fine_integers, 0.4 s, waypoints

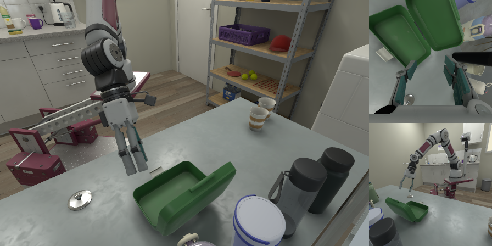R 644 -613 924, 36 -41 -84, 15 -86 49, 64. Camera 801 -930 1264, -12 81 -57, 99 14 -1
64405,-61314,92421,26098,3286,4360,6376

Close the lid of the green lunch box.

76499,-63143,93613,24092,9532,3207,6377
